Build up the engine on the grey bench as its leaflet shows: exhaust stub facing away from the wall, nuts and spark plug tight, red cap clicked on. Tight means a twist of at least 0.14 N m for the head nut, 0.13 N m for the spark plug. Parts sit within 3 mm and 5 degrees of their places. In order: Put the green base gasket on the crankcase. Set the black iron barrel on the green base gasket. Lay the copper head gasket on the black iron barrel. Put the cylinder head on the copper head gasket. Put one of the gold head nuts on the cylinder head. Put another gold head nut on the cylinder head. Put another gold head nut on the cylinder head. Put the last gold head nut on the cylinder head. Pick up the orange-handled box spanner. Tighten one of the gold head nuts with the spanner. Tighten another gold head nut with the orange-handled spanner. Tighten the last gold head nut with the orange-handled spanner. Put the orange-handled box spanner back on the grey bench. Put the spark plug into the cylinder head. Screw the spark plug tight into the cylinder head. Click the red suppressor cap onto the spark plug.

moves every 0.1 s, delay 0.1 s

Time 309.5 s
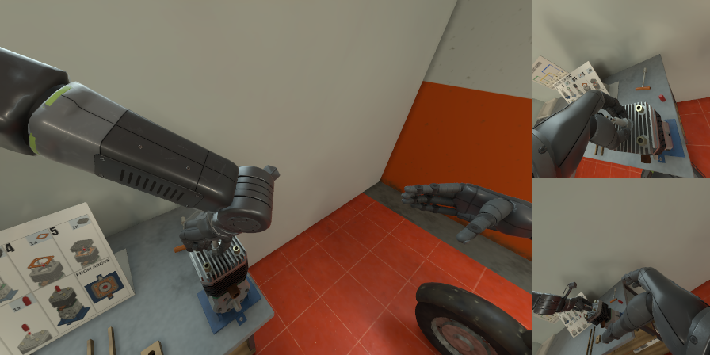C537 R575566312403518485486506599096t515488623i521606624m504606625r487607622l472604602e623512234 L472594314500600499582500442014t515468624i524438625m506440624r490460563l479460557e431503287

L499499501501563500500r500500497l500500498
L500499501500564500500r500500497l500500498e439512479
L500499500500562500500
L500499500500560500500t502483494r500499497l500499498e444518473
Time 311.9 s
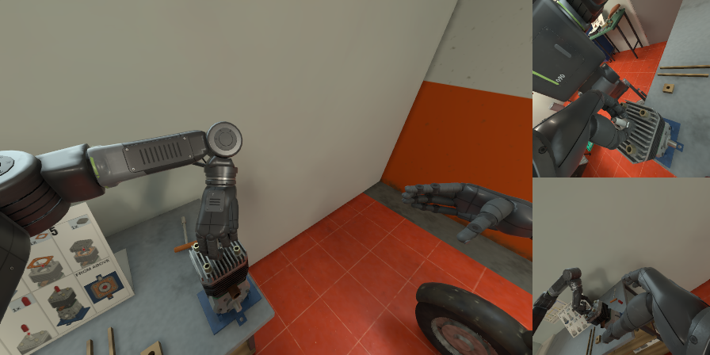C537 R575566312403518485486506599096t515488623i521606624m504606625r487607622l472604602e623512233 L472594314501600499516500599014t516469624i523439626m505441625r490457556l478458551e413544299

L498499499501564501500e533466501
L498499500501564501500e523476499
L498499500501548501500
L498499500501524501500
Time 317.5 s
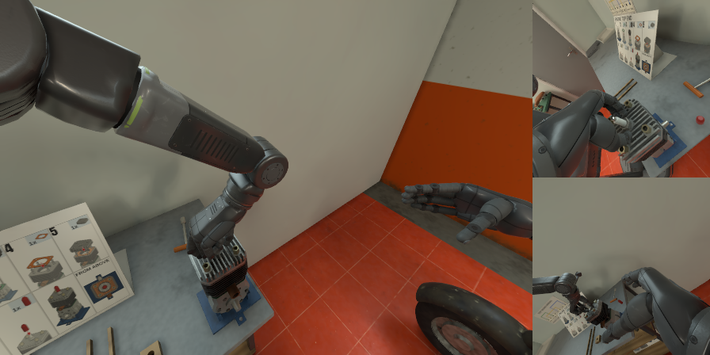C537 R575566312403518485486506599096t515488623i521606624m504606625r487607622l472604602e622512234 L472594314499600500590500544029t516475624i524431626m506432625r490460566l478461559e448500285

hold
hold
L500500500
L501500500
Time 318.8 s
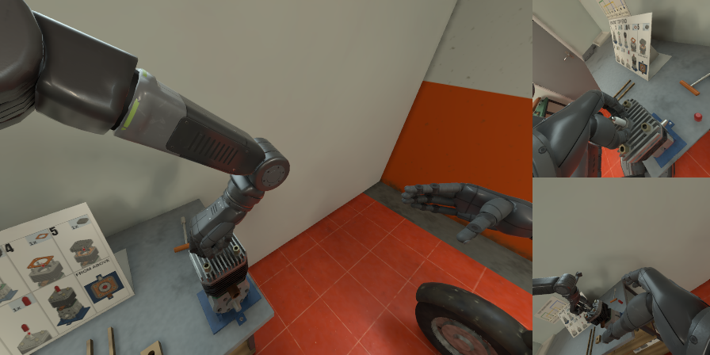C537 R575566312403518485486506599096t515488623i521606624m504606625r487607622l472604602e623512234 L472594314500600500595500533017t515469625i524437626m506438626r490460566l478461559e446501286

L499500500499542500500t500497499i499505499m500502499e469512510
L499500500500554499500t501490497i499508498m500504498r500500498l501500499
L499500501500561499500t501484494i498511496m499507496r500500497l501500497
L500499500500564500500t502482494i498512496m499508496e462502494
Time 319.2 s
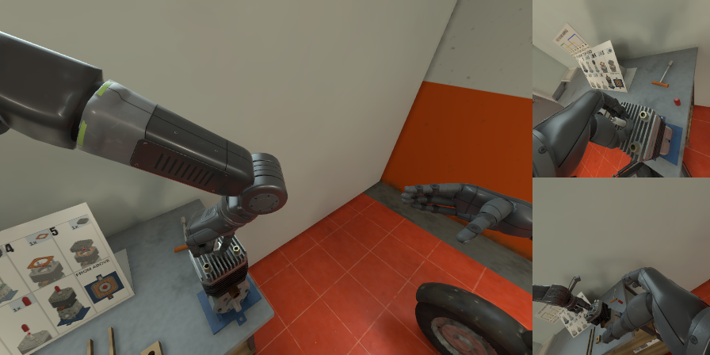C537 R575566312403518485486506599096t515488623i521606624m504606625r487607622l472604602e623512234 L472594314500600499597500477015t515468624i524438626m506439625r490460565l479461559e437503288

L500499500500563500500t502482494m500508497r500500497l501500497
L500499501501563499500r500500497
L500499501501563499500i498512496l500500498
L500499501500563499500t503483494r499500497l500500498e439513479
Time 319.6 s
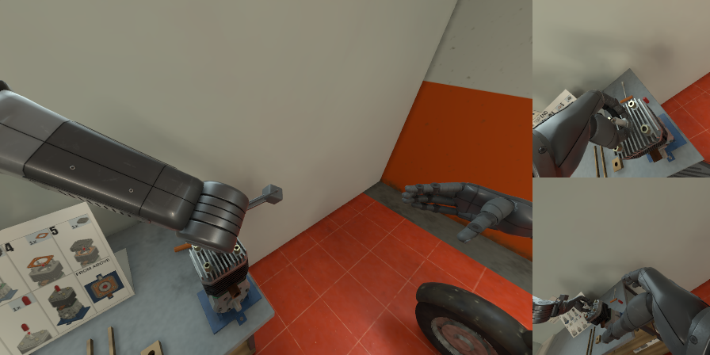C537 R575565312403518486486506599096t515488623i521606624m504606625r487607622l472604602e623512234 L472594314500600500547500411014t514467624i524438626m506439625r491460561l479461555e420504284

L501499500500561500500
L501499500500559500500t505482494r500499497l500499498e446518474
L501499500501552499500
L500499499500543499500
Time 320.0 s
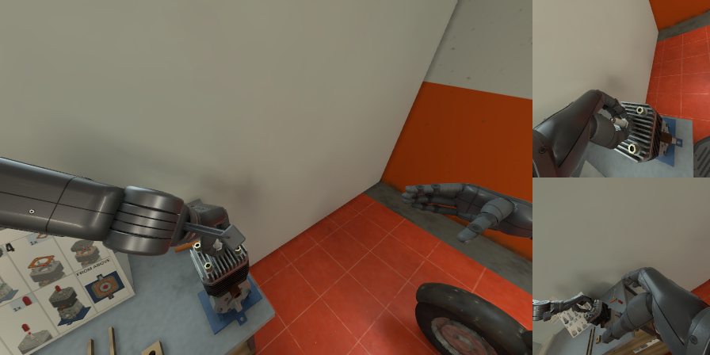C537 R575566312403518486486506599096t515488623i521606624m504606625r487607622l472604602e624512234 L473594314499600500460499408014t513468624i524439626m506440625r490459558l479460552e394512273

L501499499500537499500r499499499l500499499e484504487
L501499499500535500500e489506492
L501499500500534499500e484522499
L501499499500533499500r500499499l500499499e480542506
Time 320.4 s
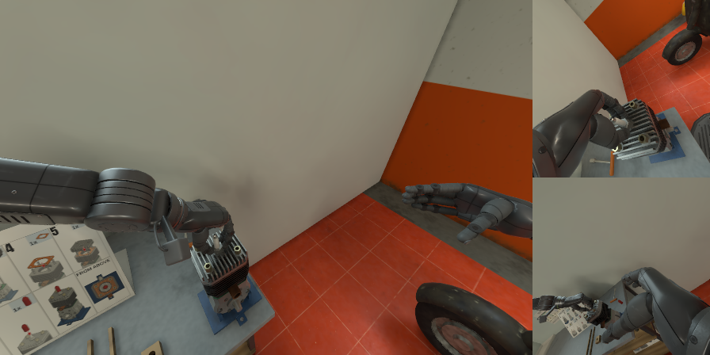C537 R575566312403518485486506599096t515488623i521606624m504606625r487607622l472604602e623512234 L472594314499600500426500433014t514468624i524439626m506440625r490458557l478459552e389513270

L501499499499533499500e480551510
L501499499499535500500e487558515
L501499499499541500500e495563520
L501499499499547500500e505557524
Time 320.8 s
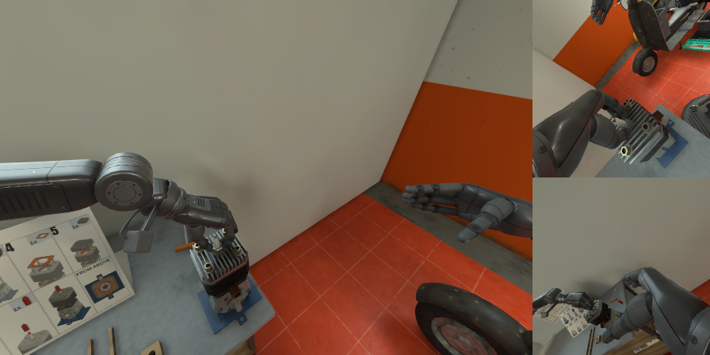C537 R575565312403518486486506599096t515488623i521606624m504606625r487607622l472604602e624512234 L473594315499600501404500473014t515469624i524439625m506441625r490458556l478458551e382531273

L500500498498555500500
L500499498498561500500
L500499498499564500500e541514538
L500499498499564500500
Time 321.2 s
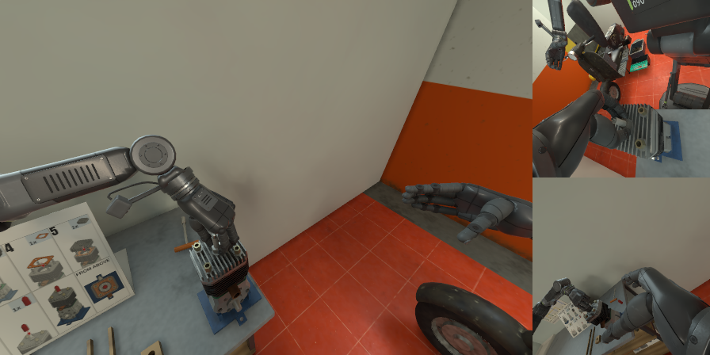C537 R575566312403518486486506599096t515488623i521606624m504606625r487607622l472604602e623512234 L472594314500600500411500545014t515468624i524439626m506441625r490458556l478458551e387549283

L500499498500564500500e550496534
L499499498499564501500
L499499499500564501500e549486524
L499499499500565501500e548467517
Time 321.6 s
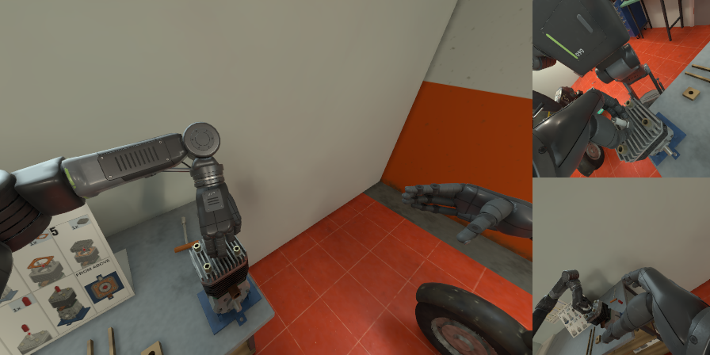C537 R575566312403518485486506599096t515488623i521606624m504606625r487607622l472604602e623512234 L472595314501600500476500597014t516468624i524439626m506441625r490458556l478458551e404550296

L499499499500564501500e545451509
L499499499500563501500e539457504
L499499500500564501500e534466501
L498499500500562501500e523476499
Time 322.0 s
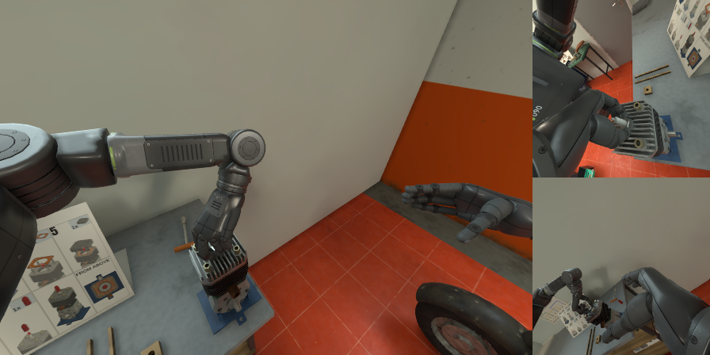C537 R575566312403518485486506599096t515488623i521606624m504606625r487607622l472604602e623512234 L472594314501600500557500582014t516468624i524438626m506441625r490458556l478458551e421536301

L499499500500545501500
L499499500501522500500
Lt501482494
L499499501
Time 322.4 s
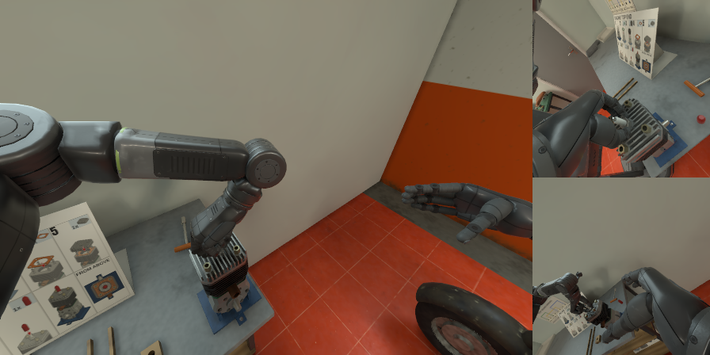C537 R575566312403518485486506599096t515488623i521606624m504606625r487607622l472604602e623512234 L472595314500600500590500543014t516468624i524438626m506440625r490458556l478458551e426530300

hold
L499499501500499501500t501489497i499507498m500504498
L499499501500497500500t500498500i500501500m500501500
L499499501500494500500t500501500i500499500m500499500
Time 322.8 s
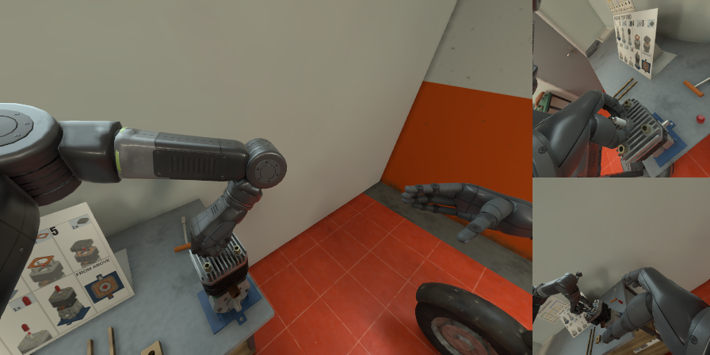C537 R575566312403518485486506599096t515488623i521606624m504606625r487607622l472604602e623512234 L472594314500600500590500544014t515468624i524438626m506440625r490458556l478458551e426530301

L499499500500491500500t501502500i500499500m500499500e500497499
L499500500500485500500i500498499m500499499
L499500500500476500500t501503500i500498500m500498500
L498500500500464500500t500506500i499494500m500493500r500501502l500501502e494504500
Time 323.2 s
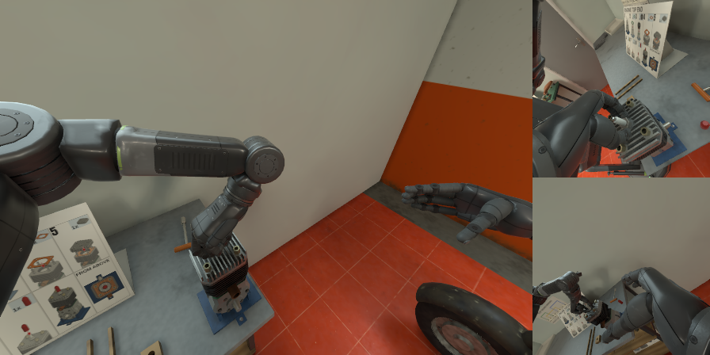C537 R575566312403518485486506599096t515488623i521606624m504606625r487607622l472604602e623512234 L472594314500600500582500557019t516470624i524435626m506438625r490458556l478458551e426529300

L498500500500452500500i499496500r500501504l500501503
L498499500500443500500t499503500r500503505l501502506e479503495
L498500500500438499500r500501506l500501504
L498499500501438499500l500500502e464499487
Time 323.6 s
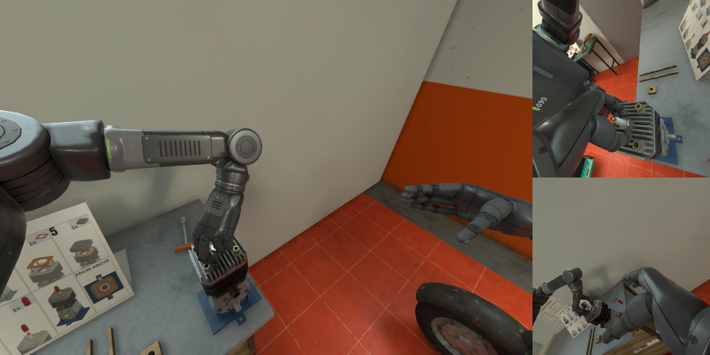C537 R575566312403518485486506599096t515488623i521606624m504606625r487607622l472604602e623512234 L472595314499600500530500596030t515475624i523431626m506431625r490460561l478460555e421531299

L499499499500438499500r500499503l500500502
L499498499500437500500r500500502
L499499499500437500500r500500502
L499499499501437499500l501500501
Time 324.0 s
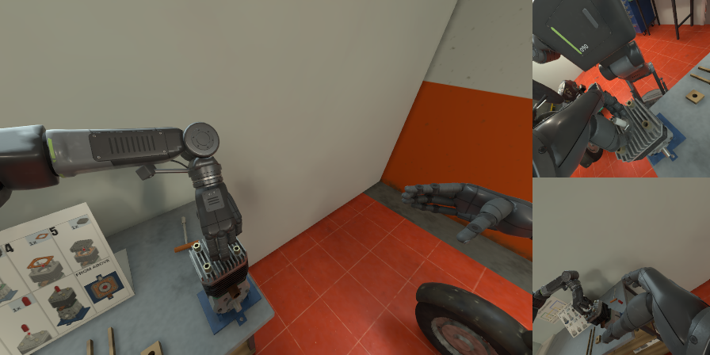C537 R575566312403518485486506599096t515488623i521606624m504606625r487607622l472604602e623512234 L472595314499600500448500586030t515475624i523431626m506431625r490460565l478460558e406532293

L499499499501438499500e458489464
L499499499501438499500e467478462
L499499499501439499500l500501501
L500499499500445499500e495456468
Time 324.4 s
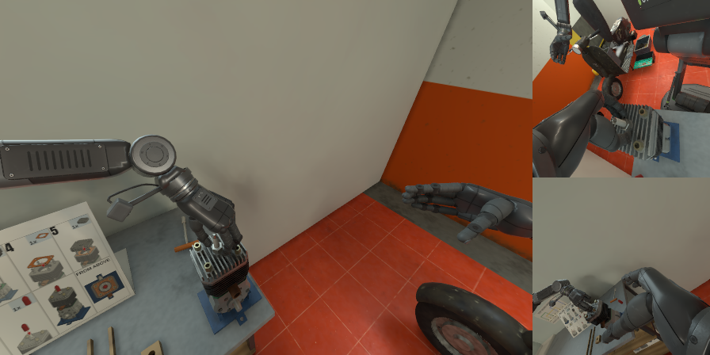C537 R575565312403518485486506599096t515488623i521606624m504606625r487607622l472604602e623512234 L473594314499600500402499518029t515475624i523431626m507431625r490460566l479460559e391527281

L500499499500457499500
L500499499501470500500
L500500499501477500500
L499499500500478500500
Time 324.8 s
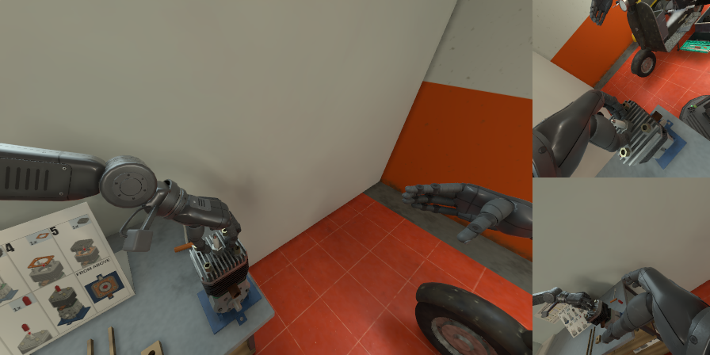C537 R575566312403518485486506599096t515488623i521606624m504606625r487607622l472604602e623512234 L473595314500600500407500464030t515475624i523431626m506431625r490460566l478461559e391511271

L498499500500478500500
L497500500500480500500e535466490
L498500500500484500500e521481494
L499500500500486500500e509492497
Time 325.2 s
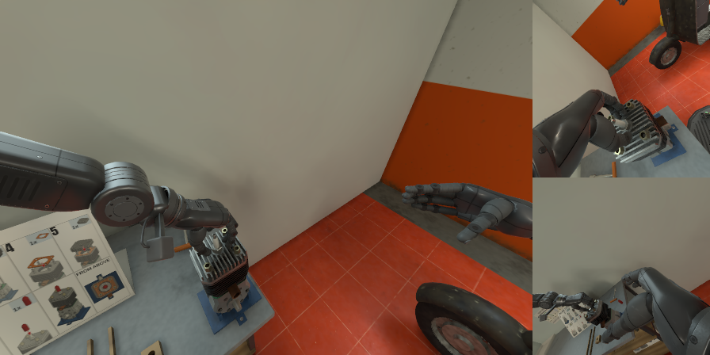C537 R575566312403518485486506599096t515488623i521606624m504606625r487607622l472604602e623512234 L472594314500600500420500440030t515475624i523431626m506431625r490460566l478461559e404496266

L499499500500487500500e506495499
L499499500500487500500
L499499501500487500500
L499500501500486500500
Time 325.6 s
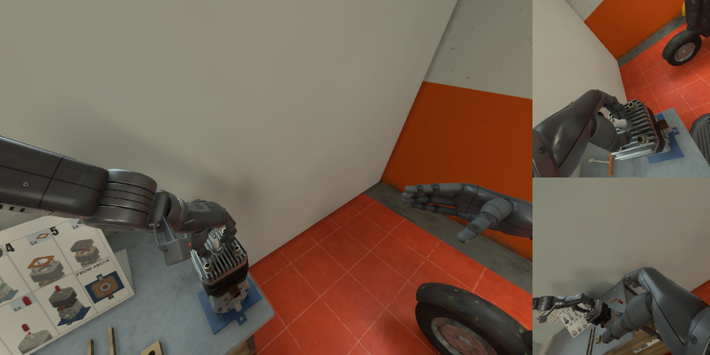C537 R575566312403518485486506599096t515488623i521606624m504606625r487607622l472604602e623512234 L472595314500600500433499426030t515475624i523431626m506431625r490460566l478461559e405495266

L499499501500486500500
L499499501500487500500
L499499501500485500500
L499500500500472500500
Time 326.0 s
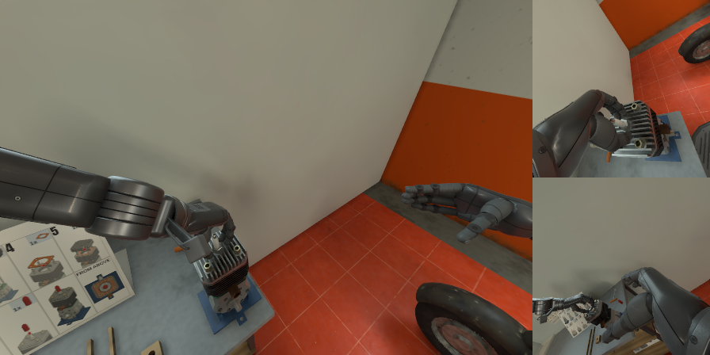C537 R575566312403518486486506599096t515488623i521606624m504606625r487607622l472604602e623512234 L473594314500600500446499416030t515475624i523431626m506431625r490460566l478461559e402498267

L499500500500456500500e525497516
L499500500500445500500
L500499501501441500500
L500500501501438500500e546507532
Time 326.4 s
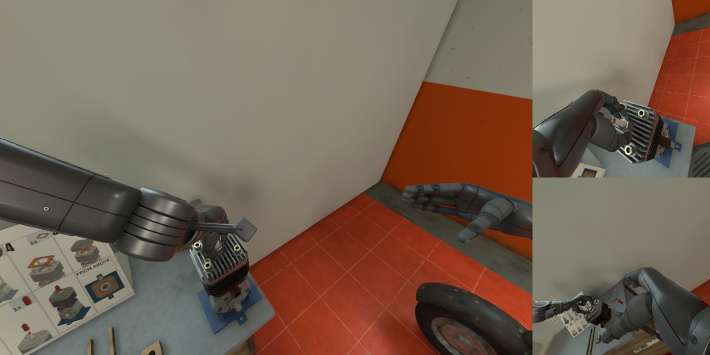C537 R575566312403518485486506599096t515488623i521606624m504606625r487607622l472604602e623512234 L473594314500600499502499400030t515475624i523431626m506431625r490460566l478461559e410497273

L499500501500437500500e529531543
L498501500499437500500e524537541
L497501500499437500500
L498501499499437501500
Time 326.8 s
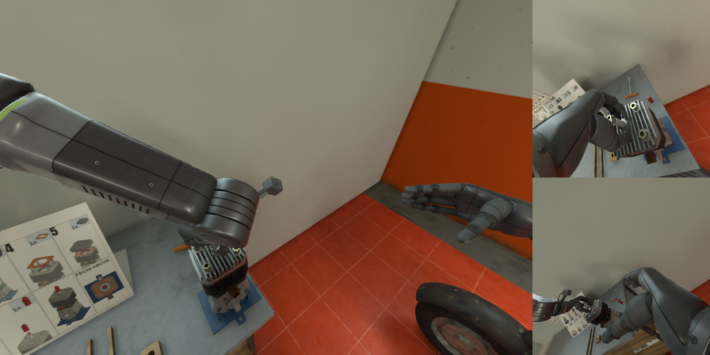C537 R575566312403518485486506599096t515488623i521606624m504606625r487607622l472604602e623512234 L472594314501600501576500435030t515475624i523431626m506431625r490460566l478461559e423505286

L500500498499437500500e534506511
L500500498499440500500e536494501
L499500499499444500500e552474484
L499499500500455500500e554471477
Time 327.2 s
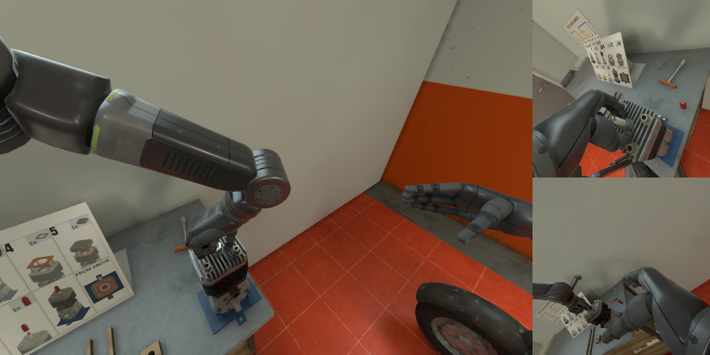C537 R575566312403518485486506599096t515488623i521606624m504606625r487607622l472604602e623512234 L472595314500600500599500512030t515475624i523431626m506431625r490460566l478461559e435507291

L500498502501473500500
Le513495495
hold
hold
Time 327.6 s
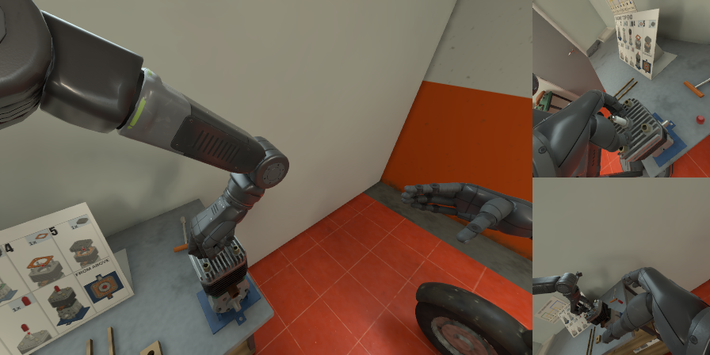C537 R575566312403518485486506599096t515488623i521606624m504606625r487607622l472604602e622512234 L472594314499600500590500544030t515475624i523431626m506431625r490460566l478461559e449500285

hold
hold
L499499500500501500500t500495500i500506500m500505500
L499499499500502500500
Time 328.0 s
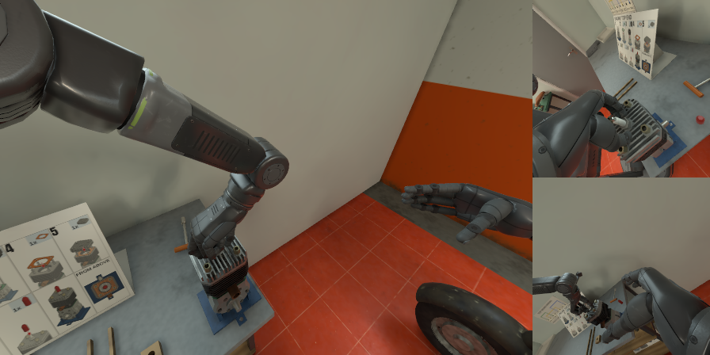C537 R575566312403518485486506599096t515488623i521606624m504606625r487607622l472604602e623512234 L472595314500600500590500544029t515475624i523431626m506431625r490460566l478461559e449500285

L498500499500505499500t500495500i500506500m500505500e496502501
L499500500500508499500t500496500i500506500m500505500e493503503
L499500500500516500500t500496500i500501499m500505500e487505505
L499499500500527500500t500496500m500505500e480508508
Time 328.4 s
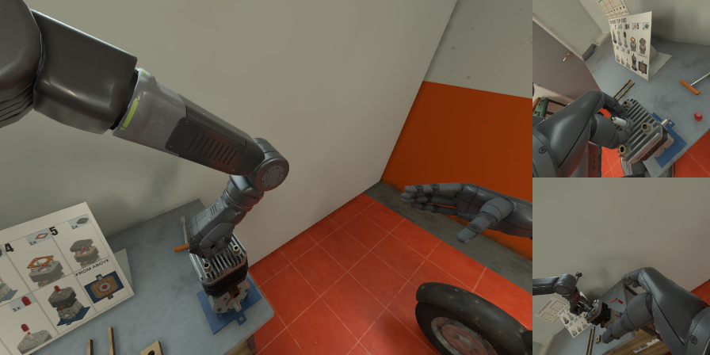C537 R575566312403518485486506599096t515488623i521606624m504606625r487607622l472604602e623512234 L472594314500600500593500536018t515470625i524437626m506438626r490460566l478461559e448500285

L499500500500542500500t500496499i500506499m500502499e469512510
L499500501500555500500t501490497i499510498m500504498r500500498l501499498
L499500501500562500500t501484494i498513497m499507496r500500497e469499496
L500499501500563500500t502482494i498512496m499508496l501500497e461503496
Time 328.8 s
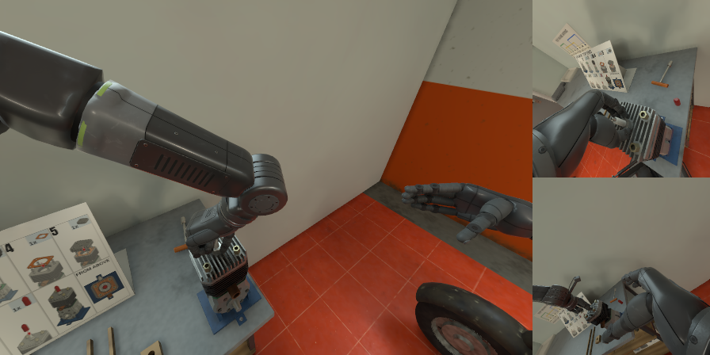C537 R575566312403518485486506599096t515488623i521606624m504606625r487607622l472604602e623512234 L472595314500600500597500477015t514468624i524438626m506439625r490460565l479461558e437503288

L500499501500563499500t503481494i498512496m499509496r500500497l500500498
L500499501500563499500i498513496m500508497r500500497l500500498
L500499501500564499500t504482494l500500498e444506482
L501499500500564500500t505482494r500500497l501499498
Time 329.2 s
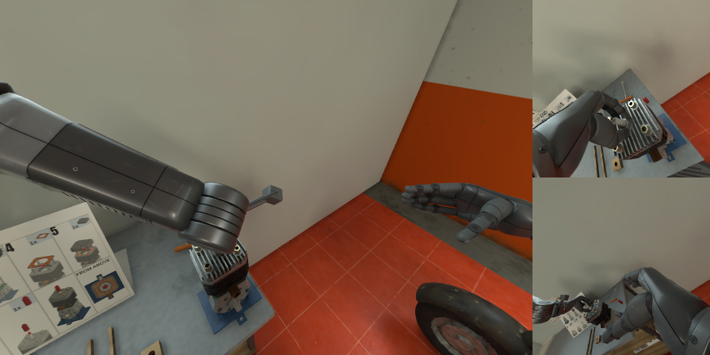C537 R575566312403518486486506599096t515488623i521606624m504606625r487607622l472604602e623512234 L472595314500600499547499412013t513468624i524439626m506440625r490460561l479460555e420504285

L501499500500562500500e440516475
L501500500500559499500r500499497l500499498
L501499499500551499500e459515476
L500499499500541499500
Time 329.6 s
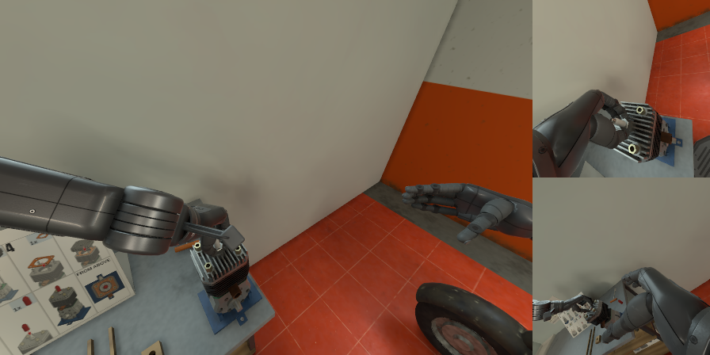C537 R575566312403518486486506599096t515488623i521606624m504606625r487607622l472604602e624512234 L473595314499600499467499405013t513468624i524439626m506440625r490459558l479459553e398510276

L501500499500536500500t506481494r500499498l500499498
L501500499500534499500
L501499499500533499500e485519498
L501499499499532499500m500506497r499498499e479537504
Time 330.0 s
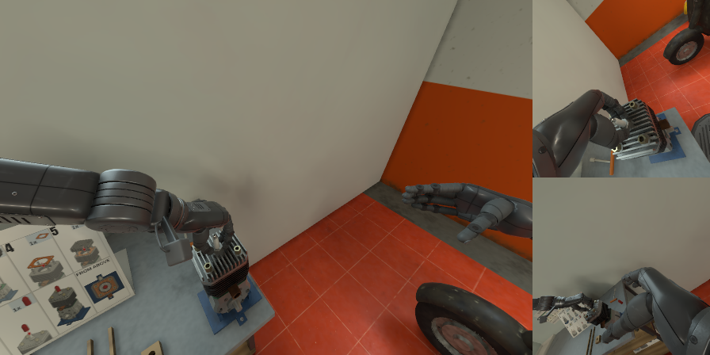C537 R575566312403518485486506599096t515488623i521606624m504606625r487607622l472604602e623512234 L472595314499600501426500432013t513468624i524439626m506441625r490458556l478458551e389513270

L501499499499532500500e478550509
L501499499499533500500e484556513
L501500499499540500500e493562519
L500500499498546500500e504558524
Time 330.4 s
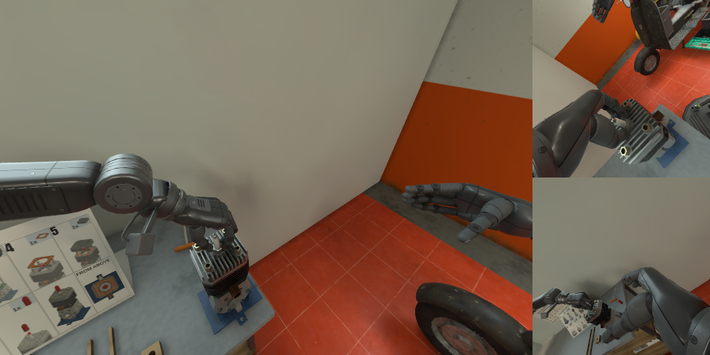C537 R575565312403518486486506599096t515488623i521606624m504606625r487607622l472604602e623512234 L473594314499600502405500470014t514469625i524439626m506441624r490457556l478458551e382530272

L500500498498553500500
L500500498498559500500
L500500498499563500500
L500500498499564500500e545508537
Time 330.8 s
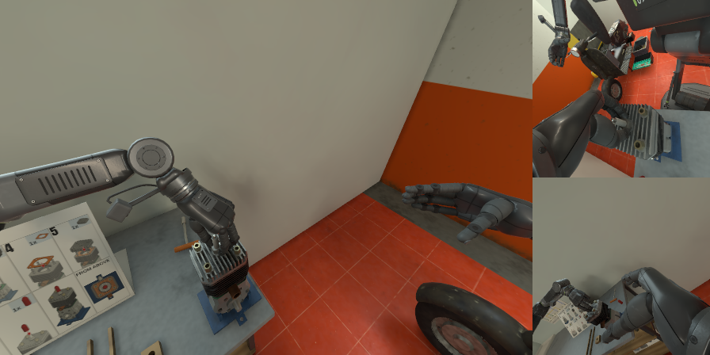C537 R575566312403518486486506599096t515488623i521606624m504606625r487607622l472604602e623512234 L472595314500600501409500541013t515468625i524439626m506441624r490457556l478458551e386548283

L499500498499564500500e547498533
L499500498499564501500
L499500499500564501500e549490525
L499500499500564501500e547473518
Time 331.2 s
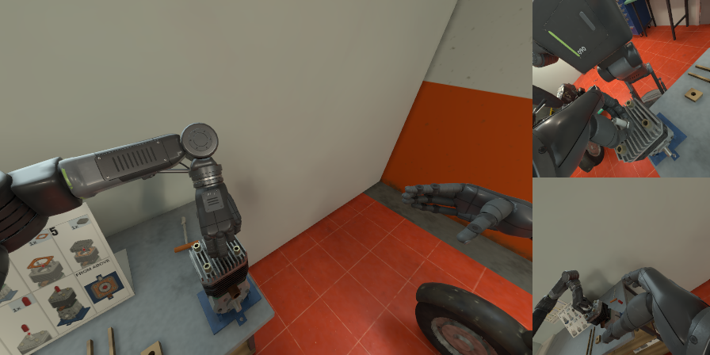C537 R575566312403518485486506599096t515488623i521606624m504606625r487607622l472604602e623512234 L472595314500600500472500596013t515469625i524439626m506442624r490457556l478458551e403549295

L499499499500564501500t504480493m500504499e546455511
L499499499500564501500e541456505
L499499500500564500500e534466502
L498500500500563500500e524472498
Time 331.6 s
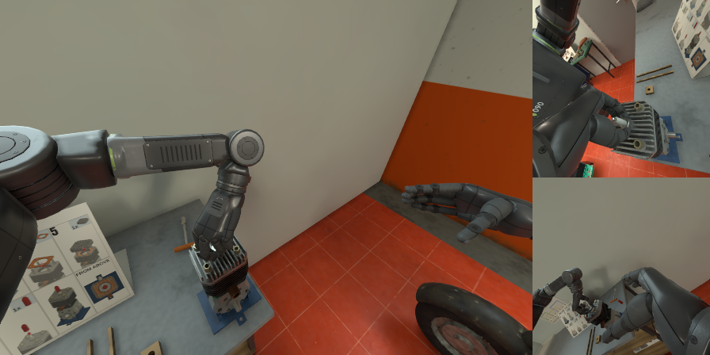C537 R575566312403518485486506599096t515488623i521606624m504606625r487607622l472604602e623512234 L472595314500600500554500584013t516468624i524438626m506441625r490457556l478458551e420536301

L498499500500549500500i497514495
L499499501500526500500
L499499501500507500500
hold
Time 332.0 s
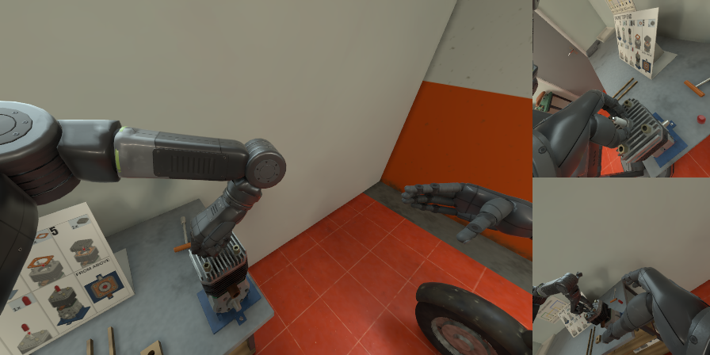C537 R575566312403518485486506599096t515488623i521606624m504606625r487607622l472604602e622512234 L472595314500600499590500543013t516468624i523438626m506441625r490457556l478458551e426529300

hold
L499499501500497500500t502486496i499510497m500503499
L499499501501495500500t501496499i500503499m500501499
L499500501501492499500t500501500i500499500m500499500
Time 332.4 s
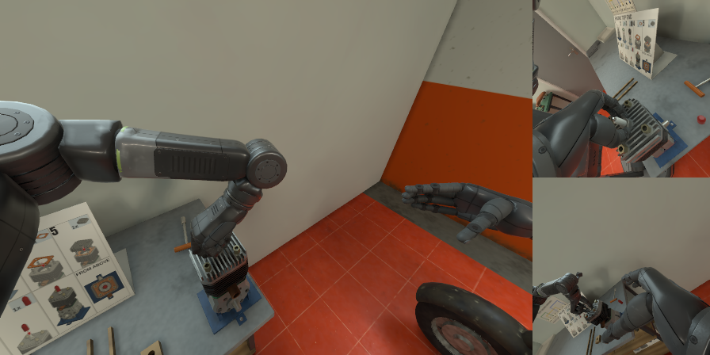C537 R575566312403518485486506599096t515488623i521606624m504606625r487607622l472604602e623512234 L472595314499600499589501545014t516468624i524437626m506441625r490457556l478458551e426529300

L499500501500487499500t500501500i499499500m500499500
L499500501500478499500t501502500i499498500m500498500e498501500
L499500500500468500500t501502500i499498500m500498500
L499500500500454500500t501506500i500494500m500493500r500501502l500501501e489502498
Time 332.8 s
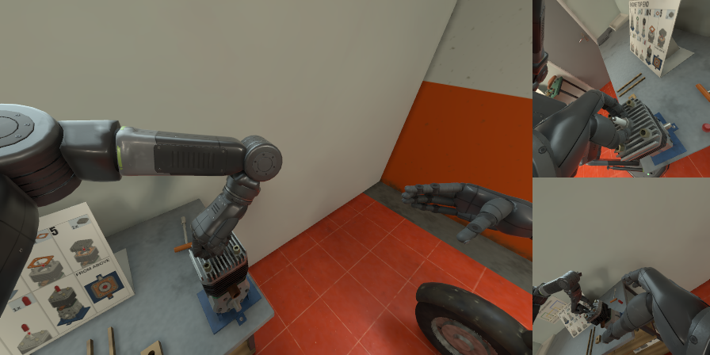C537 R575566312403518485486506599096t515488623i521606624m504606625r487607622l472604602e623512234 L472595314500600500578500563019t516470625i523435626m506438625r490457556l478458551e426530300

L498500500500442500500t500506500i500495499m500492500r500502504l500502504
L498499500500436500500t499504500i501497499m500495500r501503505l501503504e471503492
L498499499500434499500t499501500m500497500r500501506l501501505e464501488
L498499499500434499500i501501500
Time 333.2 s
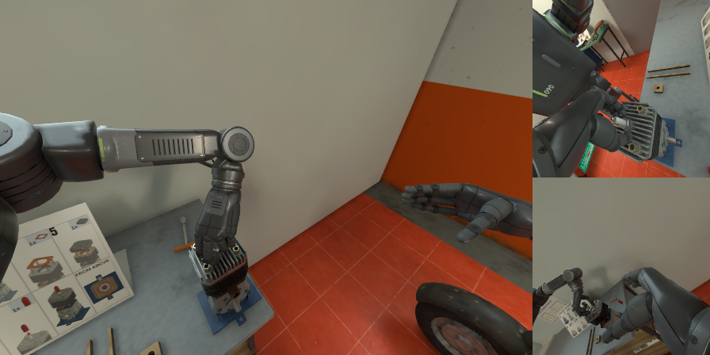C537 R575566312403518485486506599096t515488623i521606624m504606625r487607622l472604602e623512234 L472595314499600500513500599030t516476625i523430626m506431625r490459560l478461555e419531299

L499499499500434499500r500500503l500500503
L499499499500435499500r500500502
L499498499500434499500m500501500r500500502l500500502
L499499499501434499500r500500502e457486462
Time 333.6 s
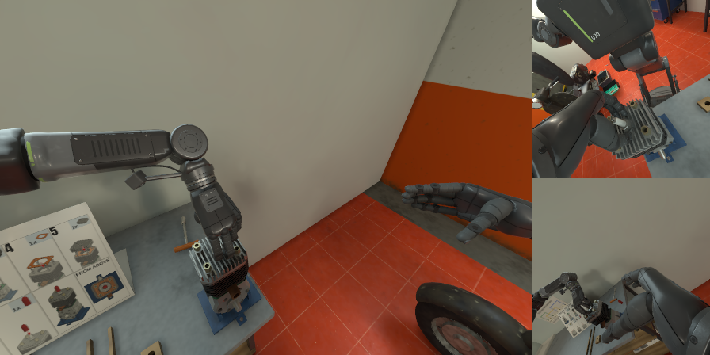C537 R575566312403518486486506599096t515488623i521606624m504606625r487607622l472604602e623512234 L472595314499600500431500573030t515476625i524431626m506430625r490459564l478461558e401532291

L499499499501434500500
L500499500501436500500e481462462
L501500500500441499500m500499501e501448467
L500499500501455499500
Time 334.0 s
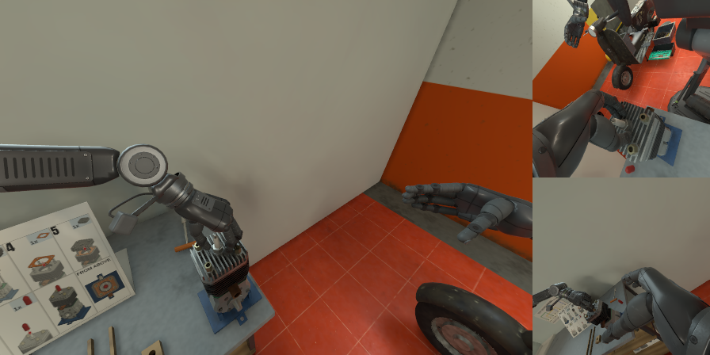C537 R575565312403518486486506599096t515488623i521606624m504606625r487607622l472604602e623512234 L473595314499600499400499495029t515476625i524431626m506432625r490459566l478461559e389523277

L500499499501471499500
L499499499501483500500
L498499500500487500500
L498500500500487500500
